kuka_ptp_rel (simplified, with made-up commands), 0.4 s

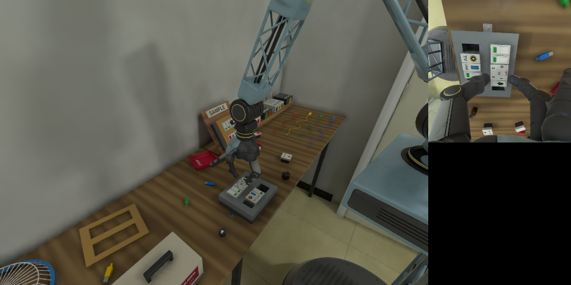R joints -39 35 -12 127 23 20 -4, 504 236 899, 0 1 -100, 98 18 0, 37, tips 0 -32 176, 30 125 157, 0 28 179, -30 125 157. Torso joints 572. Camera 87 687 1431, 67 -52 -53, -62 -79 -2

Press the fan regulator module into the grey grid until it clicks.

PTP_REL {A1 -0.53, A2 -0.96, A3 -0.64, A4 0.04, A5 -0.53, A6 0.98, A7 0.50}
GRIP(20.4)
SET_thumb({thumb_x 0.0, thumb_y 5.6, thumb_z -0.1})
SET_middle({middle_x 0.0, middle_y -7.1, middle_z 0.0})
